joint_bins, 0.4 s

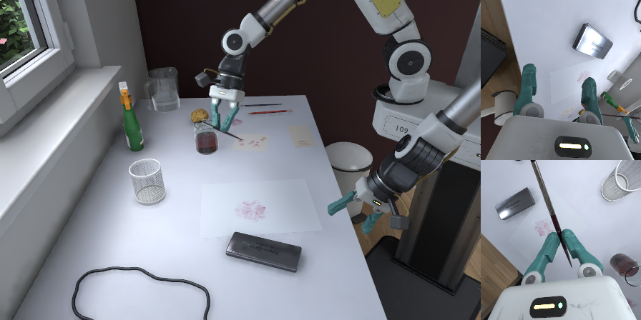R joints 56 30 21 100 21 37 -70, 479 -422 216, 45 13 -88, 28 -96 -1, 4. L joints -10 38 21 116 51 2 9, 438 -77 106, 30 -40 -87, 51 -70 50, 72. Torso joints 634. Camera 984 167 635, -57 -60 -56, -71 71 -3

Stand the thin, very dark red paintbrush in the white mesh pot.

133 166 137 79 153 104 130 8 128 128 128 128 128 128 128 255 128
